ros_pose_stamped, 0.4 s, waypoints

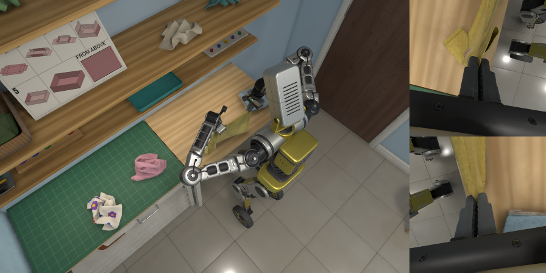R 315 -73 1025, 8 20 -98, 100 0 9, 4. L 309 184 1095, 16 -33 -93, -99 -1 -17, 3. Base. Camera -242 702 2303, 40 -31 -86, -64 -77 -3
right_pose: {position: {x: 0.3148, y: -0.0730, z: 1.0246}, orientation: {x: -0.698, y: -0.708, z: -0.101, w: 0.040}}
right_gripper: {position: 0.0035}
left_pose: {position: {x: 0.3094, y: 0.1842, z: 1.0949}, orientation: {x: 0.688, y: -0.702, z: 0.176, w: 0.058}}
left_gripper: {position: 0.0028}
base: {forward: 0.0000, left: 0.0000, turn_left: 0.000}

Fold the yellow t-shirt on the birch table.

right_pose: {position: {x: 0.3072, y: -0.0665, z: 1.0746}, orientation: {x: -0.699, y: -0.707, z: -0.102, w: 0.041}}
right_gripper: {position: 0.0002}
left_pose: {position: {x: 0.3017, y: 0.1906, z: 1.1449}, orientation: {x: 0.686, y: -0.703, z: 0.178, w: 0.060}}
left_gripper: {position: 0.0000}
base: {forward: 0.0001, left: 0.0000, turn_left: 0.001}
